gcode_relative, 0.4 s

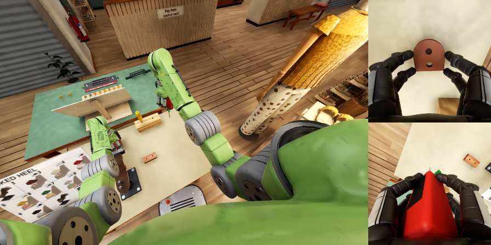R 572 -62 331, 0 0 -100, -68 73 0, 20, tips 20 -18 146, 18 18 145, -18 17 145, -18 -18 145. L 574 331 39, 0 0 -100, 98 19 0, 54, tips 18 34 146, 18 -37 146, -18 -35 146, -18 36 146. Base. Camera 102 -19 857, 52 -16 -84, -28 -96 0

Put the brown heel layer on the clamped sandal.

T1 G91 G1 X0.3 Y0.1 Z-0.2 A0.0 B0.0 C0.0 S5.0
T1 M100 (index) 0.0 -0.1 -1.0
T1 M100 (ring) 0.0 -1.1 0.2
T2 G91 G1 X0.7 Y0.1 Z15.2 A0.0 B0.0 C0.0 S39.5
